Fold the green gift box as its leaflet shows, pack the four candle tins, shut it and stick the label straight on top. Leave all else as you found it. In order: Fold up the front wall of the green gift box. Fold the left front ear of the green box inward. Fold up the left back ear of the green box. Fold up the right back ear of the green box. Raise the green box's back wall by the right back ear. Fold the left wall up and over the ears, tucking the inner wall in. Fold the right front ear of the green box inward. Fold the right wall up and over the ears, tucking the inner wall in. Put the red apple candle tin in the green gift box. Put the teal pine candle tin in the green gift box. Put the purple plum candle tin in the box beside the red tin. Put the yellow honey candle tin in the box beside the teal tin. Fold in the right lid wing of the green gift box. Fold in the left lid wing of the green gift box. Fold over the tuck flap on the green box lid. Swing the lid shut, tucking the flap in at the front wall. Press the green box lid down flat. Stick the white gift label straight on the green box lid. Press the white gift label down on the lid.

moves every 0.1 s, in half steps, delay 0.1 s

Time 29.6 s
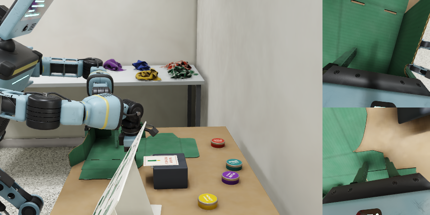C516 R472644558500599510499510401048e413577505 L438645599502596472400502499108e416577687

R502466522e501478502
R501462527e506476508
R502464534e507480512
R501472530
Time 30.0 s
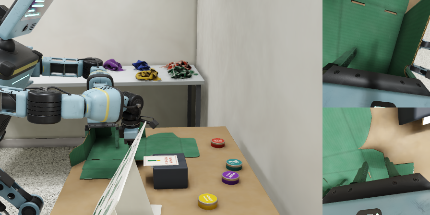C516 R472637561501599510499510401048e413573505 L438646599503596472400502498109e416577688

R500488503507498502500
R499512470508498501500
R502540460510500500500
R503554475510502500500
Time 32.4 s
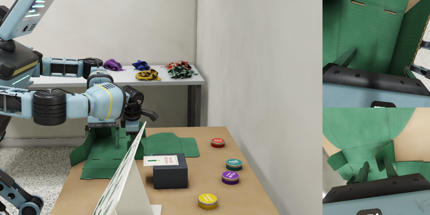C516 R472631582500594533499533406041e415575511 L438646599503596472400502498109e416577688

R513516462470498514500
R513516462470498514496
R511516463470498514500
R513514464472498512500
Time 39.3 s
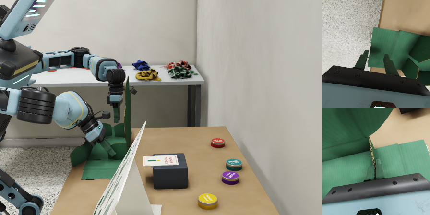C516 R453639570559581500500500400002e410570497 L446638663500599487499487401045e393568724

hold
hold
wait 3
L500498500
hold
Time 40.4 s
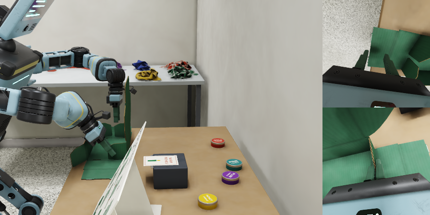C516 R453639570559581500500500400002e410570497 L446638663500599488499488401045e393568724

L498546501
L500530497500498500500
L503514490
L502504483
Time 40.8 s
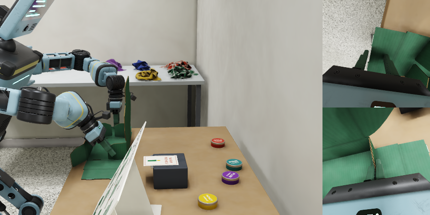C516 R453639570559581500500500400002e410570497 L445646663500599488502488401045e393572724

L501500479e513496487
L502496480e513494487
R498512501501498504500 L502484480e506490495
L500472484e505486496
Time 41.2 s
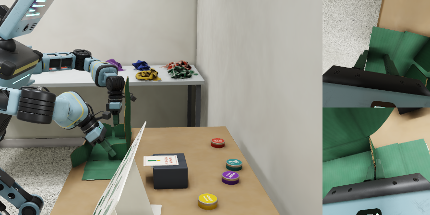C516 R454640570559581499499500400003e410570497 L446646660500599489502489401047e395571722

L501462482
R497510505 L503460478
L503462472
L502464468
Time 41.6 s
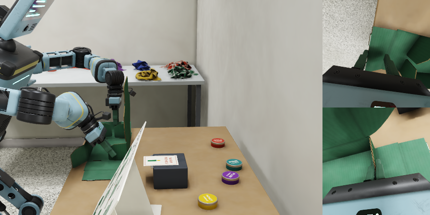C516 R454640569559581499499500400003e410571497 L446638658500599489503489401047e396568721

L501470463
L502478460
L500490472
L501498492497502500485
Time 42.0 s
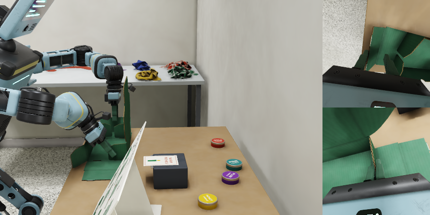C516 R454640569559581499499500400002e410571497 L446632651500599489502489401045e399565718

L501500520495500497500
L500500541491500492478
L498502552490502487500
L499502557489502486483
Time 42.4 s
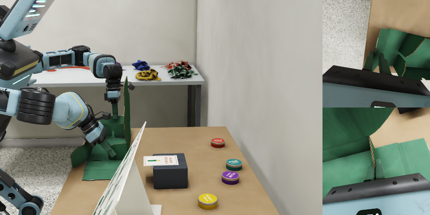C516 R454640569559581500499500400002e410570497 L446632655503599485502485401017e395566722

L500510564485502484500e430510553
L501518568482502481500e420514553
L500516548487502487500e443512535
Le480500513
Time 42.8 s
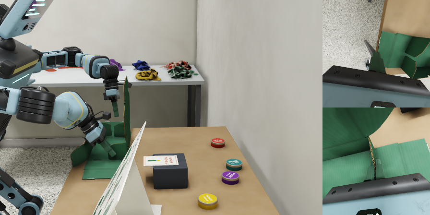C516 R453640570558581501501500400002e410570497 L445634671517595474498474404000e380569734

L502500499499500498500
hold
hold
L500546500491502495500
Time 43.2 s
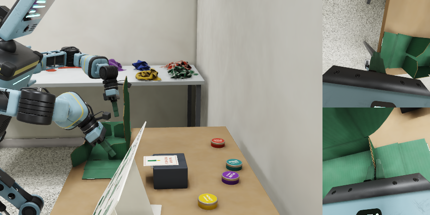C516 R453640570559581501501500400002e410571497 L445634671518594472497472404000e377569735

L499582493481502489500
L499558470477504490500
L500512442475506494500
L502490425476506499500
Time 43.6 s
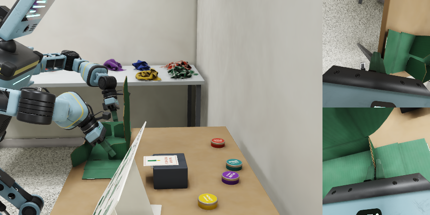C516 R453640570559581501501500400002e410571497 L445645667522589459492460409000e375574736

L501484420481504502500
L500466429489504506500e533492481
L499450437e535480480
L499444444505500506500
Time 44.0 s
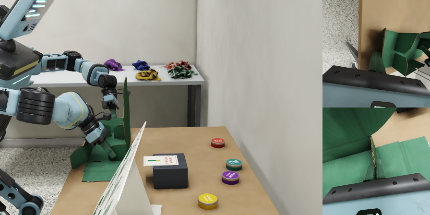C516 R454640568558582498497499400004e410571497 L445638653520584449491450414000e379574734

L504436443508500504512
L515448448516498500500
L523464449520496497533
L522478454524494491500
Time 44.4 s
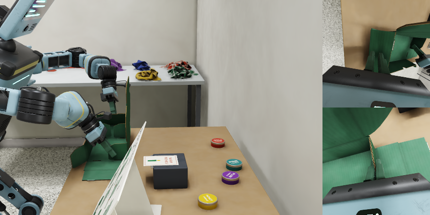C516 R454640569558582499499500400003e410570497 L447626642519588456493457410019e389569728

L516488462526492484531
L511498466527492479500e542468454
L508504465528490478526e545470447
L507508464528490478500
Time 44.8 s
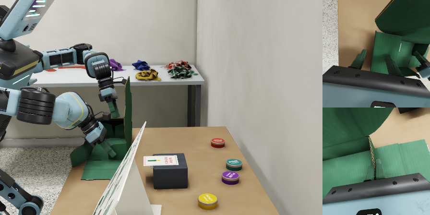C516 R453640570559581500500500400002e410571497 L450624633531592475494476403063e399563718

L504512463525490477506
L501520476525488477500
L497524487521488478490
L496528495514492486500
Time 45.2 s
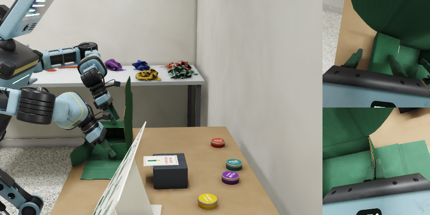C516 R453640570559581500500500400002e410570497 L450627627548587496500495400076e409560704

L497534500508496494478
L498536501
L500534503500500500487
L501530504e502510499
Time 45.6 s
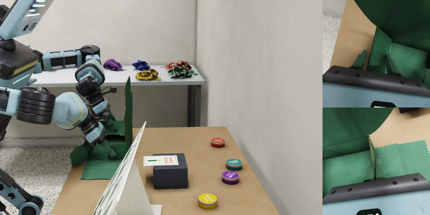C516 R453640570558581500500500400002e410570497 L450633626553585501502500400046e412564699

L501528507501500502489
L502522506
L500520510501500502488
L501520514508496501500
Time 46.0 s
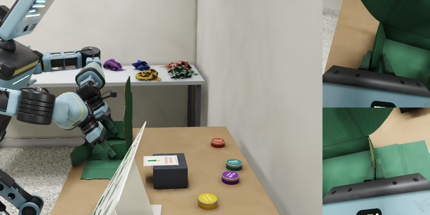C516 R453640570558581501501500400002e410571497 L450637626553585501502499400030e412566699

L500520516514490502490
L501518514516490500490
L502518512516490500492
L502520512517488502493
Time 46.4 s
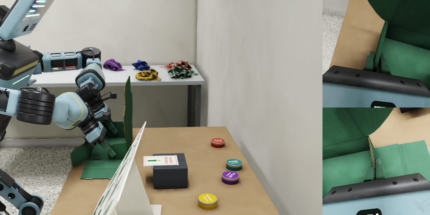C516 R453640570558581501501500400002e410571497 L450639629553584509506507400015e413567697

L502522512518488501493
L502524509514490502492
L502528509510490503495
L502540509
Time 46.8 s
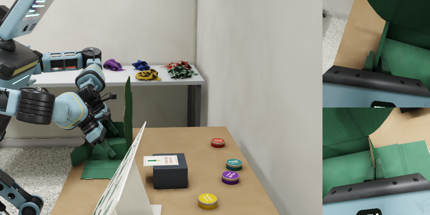C516 R453640570558581501501500400002e410571497 L450639630553584515509512401018e414566694

L501550507508492501497
L501552507e508522478
L501542504507494502497
L502542506506494501490
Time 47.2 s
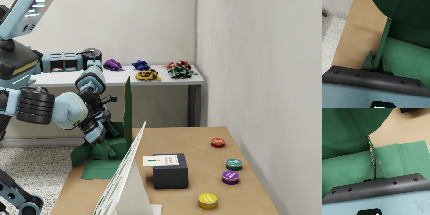C516 R453640570558581501501500400002e410571497 L449642630552584517510514402023e415568693

L504538505
hold
L504536505506496498503
hold
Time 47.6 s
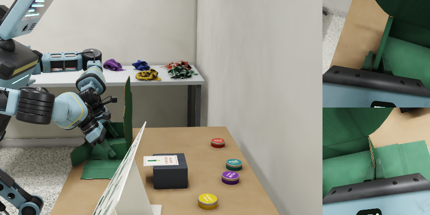C516 R453640570558581501501500400002e410571497 L449643630551584517511514402022e415568692

hold
hold
L507532502
hold
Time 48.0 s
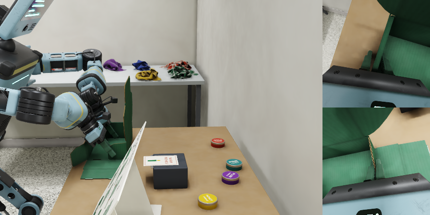C516 R453640570559581501501500400002e410571497 L449644630549585518511515402025e415568692

hold
hold
hold
L507532502502498493500
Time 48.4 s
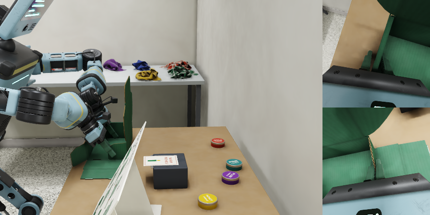C516 R453640570559581501501500400002e410571497 L449644630549585519511515402025e415568692

L506522501495502494500
L506514501487508493491
L506512501483512491500
R499508498500500503512 L506514501481512492476
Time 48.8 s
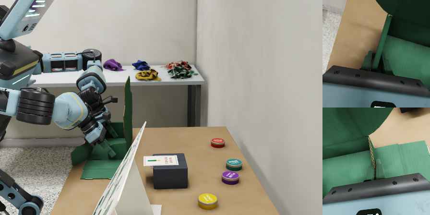C516 R453640570559581501501500400002e410571497 L449643629550586510508508401021e414568695

L506518498487510493500
L506520498
L506520498
R501494502500500503500
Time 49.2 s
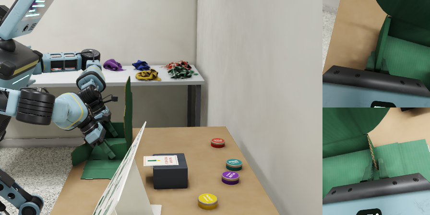C516 R453641570558582501501500400014e410571497 L449643629551586501502500400010e411569701

R491460502501498507500e497470492
R477422500502496512500e490444485
R462412494506494518500e477440465
R453424489513492526497
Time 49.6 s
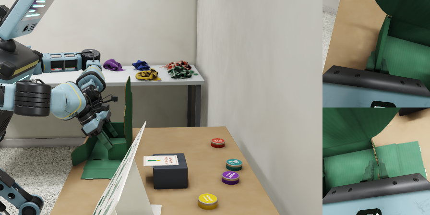C516 R449629570553585503503501400014e409565495 L449643629551586501501500400010e411569700

R445448485518492529500
R439472484521492529500
R435494485522494531500
R430506486522494531496
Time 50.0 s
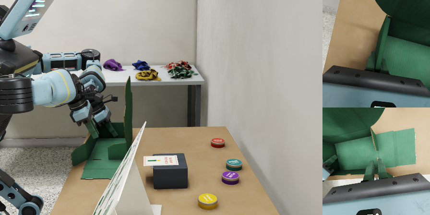C516 R436619567534593518507516402011e400559484 L449643629551586501501500400010e411569700

R430510486522494531500e456512454
R429510485521496529495
R429510485521496529500
R434508488520496528500
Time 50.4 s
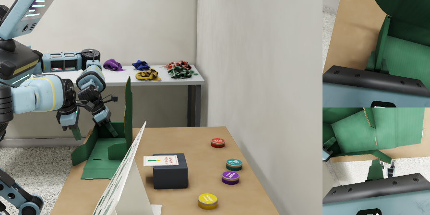C516 R420621564512593534505533406000e390562473 L449643629551586501501500400010e411569700

R463504491512496518500
R489502496
R503502500
hold
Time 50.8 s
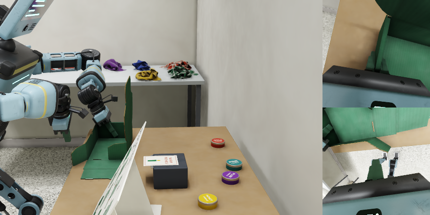C516 R412621562501591541503541409000e384565468 L449643629551586501501500400010e411569700

R504508499
R511536501503500498500
R519568505509500495500
R521582507511500494500
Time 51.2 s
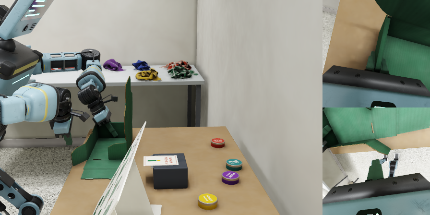C516 R414626563502591542504542409000e384567468 L449643629551586501501500400010e411569700

R526578500508500494500e501532502
R545548480505500496500e497516500
R570528460e498502497
R585530476499502506500e524506517 Le504506492
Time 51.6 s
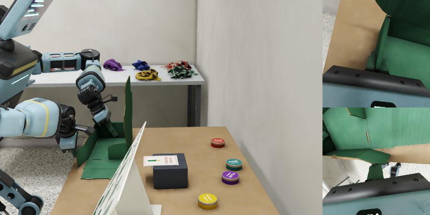C516 R421636561507588548507547412000e383572467 L449643629552586501501500400010e411569700

R587530497499502511500
R577510533502500509500
R556500555501500507500
R533498568499500506500
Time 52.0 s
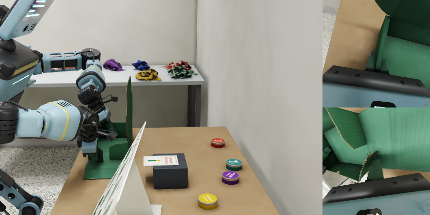C516 R438640563501588547504547412000e392574474 L449643629552586501502500400010e412568700

R510498571499502506500
R489500563e531494536
R474500554e521494527
R470500539e511494514
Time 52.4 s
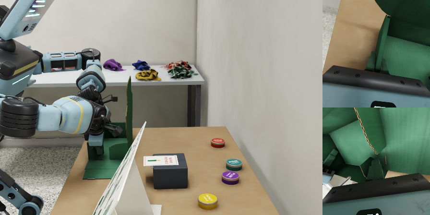C516 R438639577499588547502547412000e401575485 L449643629552586501502500400009e412568700

R470502526
R482502512
R497496502
R512468493
